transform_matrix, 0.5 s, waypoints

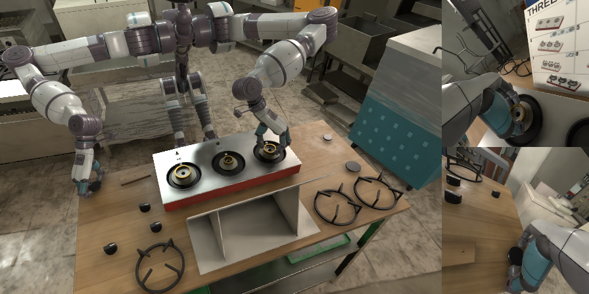R 585 -521 1, 1 -1 -100, 86 -50 2, 30, tips 24 23 135, 24 93 136, 8 54 93. L 721 170 112, 1 -1 -100, -66 -76 0, 42, tips 21 -24 153, 34 -86 155, 9 -87 154. Base. Camera 1336 -237 817, -68 22 -70, 33 94 -2
right matrix: 0.503 0.864 0.013 0.585 0.864 -0.503 -0.009 -0.521 -0.001 0.016 -1.000 0.001; gripper: 0.030; thumb: 0.024 0.023 0.135; index: 0.024 0.093 0.136; middle: 0.008 0.054 0.093
left matrix: 0.755 -0.655 0.007 0.721 -0.655 -0.755 -0.006 0.170 0.009 -0.001 -1.000 0.112; gripper: 0.042; thumb: 0.021 -0.024 0.153; index: 0.034 -0.086 0.155; middle: 0.009 -0.087 0.154
base: 0.000 0.000 0.000

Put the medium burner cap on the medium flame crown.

right matrix: 0.503 0.864 0.009 0.585 0.864 -0.503 -0.008 -0.521 -0.002 0.012 -1.000 -0.003; gripper: 0.012; thumb: 0.024 0.031 0.134; index: 0.025 0.085 0.134; middle: 0.008 0.054 0.089
left matrix: 0.755 -0.655 0.007 0.721 -0.655 -0.755 -0.005 0.170 0.009 0.000 -1.000 0.112; gripper: 0.050; thumb: 0.021 -0.019 0.153; index: 0.034 -0.091 0.155; middle: 0.009 -0.091 0.154
